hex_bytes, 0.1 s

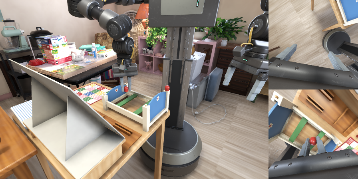R -51 331 660, 0 100 1, -98 0 -18, 23. L 372 260 490, -17 99 -3, -14 0 99, 110. Base. Camera 491, -1 46 89, 100 3 0

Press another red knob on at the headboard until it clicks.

91777D7E67F78057F2FFF800800800800800800000800800800
